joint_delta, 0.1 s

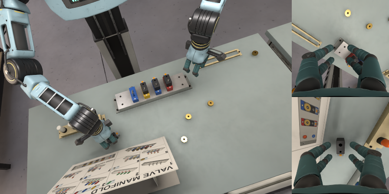R joints 50 21 -61 70 -129 87 23, 530 -133 60, 0 0 -100, -96 -29 0, 44, tips 18 -30 131, 19 30 131, -19 30 131, -19 -30 131. L joints 73 72 -86 116 -101 81 -8, 413 299 171, 0 0 -100, 61 -79 0, 32, tips 19 24 131, 19 -24 131, -19 -24 131, -19 24 131. Torso joints 847. Base. Camera 765 67 763, -45 1 -89, 29 95 -14

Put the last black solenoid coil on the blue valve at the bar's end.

R498497498493498494498501t500500500i500500500m500500500r500500500 L500500500500500500500501t500499500i500500500m500501500r500500500 B500500500
